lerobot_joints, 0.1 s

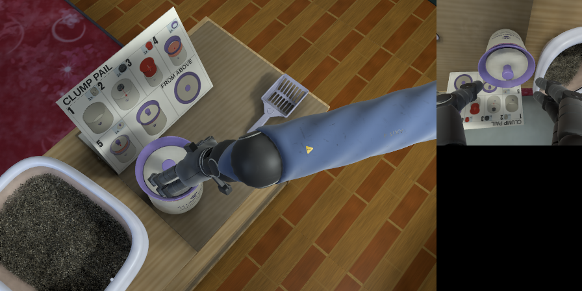R joints 129 46 -109 121 -69 1 72, 764 -181 270, 50 14 -85, -11 99 10, 105, tips 0 -65 177, 15 63 179, -15 62 178. Torso joints 531. Base. Camera 444 -28 1173, 30 -26 -92, -65 -76 0
{"j1.pos": 129.4, "j2.pos": 45.9, "j3.pos": -108.7, "j4.pos": 121.3, "j5.pos": -68.6, "j6.pos": 0.8, "j7.pos": 71.8, "grip.pos": 69, "thumb_x.pos": 0.0, "thumb_y.pos": -64.6, "thumb_z.pos": 176.7, "index_x.pos": 15.2, "index_y.pos": 62.5, "index_z.pos": 178.6, "middle_x.pos": -15.2, "middle_y.pos": 62.3, "middle_z.pos": 178.3, "t1.pos": 530.7, "forward.pos": 0.0, "left.pos": 0.0, "turn_left.pos": 0.0}

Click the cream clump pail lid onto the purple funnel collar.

{"j1.pos": 133.1, "j2.pos": 46.8, "j3.pos": -106.9, "j4.pos": 122.0, "j5.pos": -71.4, "j6.pos": 5.2, "j7.pos": 72.5, "grip.pos": 68, "thumb_x.pos": 0.0, "thumb_y.pos": -64.4, "thumb_z.pos": 176.7, "index_x.pos": 15.2, "index_y.pos": 62.4, "index_z.pos": 178.7, "middle_x.pos": -15.2, "middle_y.pos": 62.7, "middle_z.pos": 178.2, "t1.pos": 532.1, "forward.pos": 0.0, "left.pos": 0.0, "turn_left.pos": 0.0}
